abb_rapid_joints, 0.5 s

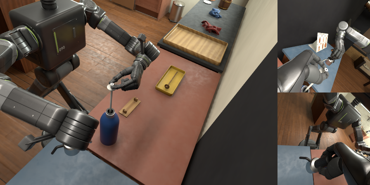R joints 124 46 -129 61 144 -115 -130, 433 -379 365, 0 0 -100, -80 60 0, 23, tips 15 27 124, 21 67 126, 4 63 125, -13 59 121, -28 60 110. L joints 65 11 -46 87 98 -59 43, 435 -146 411, -60 -72 -34, -77 64 -1, 1, tips 15 -35 124, 16 -58 125, 6 -45 63, -10 -42 56, -22 -42 51. Torso joints 353. Base. Camera 692 -581 918, -22 65 -72, 87 47 15
T_ROB_R: MoveAbsJ [123.5,45.7,-129.0,60.5,143.7,-115.2,-130.2], vmax, fine, tool0;
T_ROB_R: g_MoveTo 22.8;
T_ROB_R: Set_thumb [14.5,27.4,124.5];
T_ROB_R: Set_index [21.0,67.0,125.7];
T_ROB_R: Set_middle [3.7,63.4,125.3];
T_ROB_R: Set_ring [-12.8,58.6,121.2];
T_ROB_R: Set_little [-28.0,60.0,109.5];
T_ROB_L: MoveAbsJ [65.4,11.4,-46.3,86.6,98.2,-58.7,42.7], vmax, fine, tool0;
T_ROB_L: g_MoveTo 1.4;
T_ROB_L: Set_thumb [15.3,-35.4,124.3];
T_ROB_L: Set_index [15.7,-58.3,125.4];
T_ROB_L: Set_middle [6.2,-45.3,62.8];
T_ROB_L: Set_ring [-10.0,-42.1,56.1];
T_ROB_L: Set_little [-21.9,-41.8,50.7];
Set_torso [353.5];
Set_base [0.0,0.0,0.0];

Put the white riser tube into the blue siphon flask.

T_ROB_R: MoveAbsJ [123.6,45.6,-129.0,60.5,143.7,-115.3,-130.1], vmax, fine, tool0;
T_ROB_R: g_MoveTo 8.3;
T_ROB_R: Set_thumb [15.5,40.4,121.4];
T_ROB_R: Set_index [20.3,57.6,123.3];
T_ROB_R: Set_middle [4.1,61.0,124.7];
T_ROB_R: Set_ring [-12.8,58.5,121.3];
T_ROB_L: MoveAbsJ [52.4,11.8,-48.0,84.6,96.9,-55.3,29.0], vmax, fine, tool0;
T_ROB_L: g_MoveTo 0.6;
T_ROB_L: Set_thumb [16.3,-49.0,119.2];
T_ROB_L: Set_index [17.9,-44.4,120.4];
T_ROB_L: Set_middle [6.2,-45.4,62.7];
T_ROB_L: Set_ring [-10.5,-41.6,56.9];
T_ROB_L: Set_little [-21.3,-41.3,51.0];
Set_base [0.0,0.1,0.0];
